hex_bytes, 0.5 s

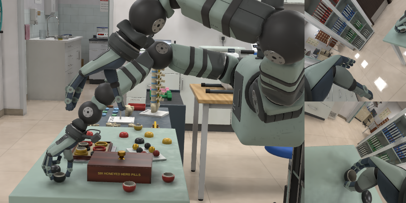R -260 458 1206, 1 100 2, -93 1 -35, 34, tips 13 15 105, 20 61 106, 5 61 106, -9 34 55. L -105 173 843, 0 100 0, 100 0 -4, 81, tips 13 10 103, 18 -89 104, 3 -89 105, -11 -90 102. Base. Camera 482, 1 19 98, 100 -3 0

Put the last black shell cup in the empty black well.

5E96265507FC8116C2C9480B87C7E47F57E17F68007D87E58007FC7DD8008037FF800800800000800800800800800800800800800800800800800800800
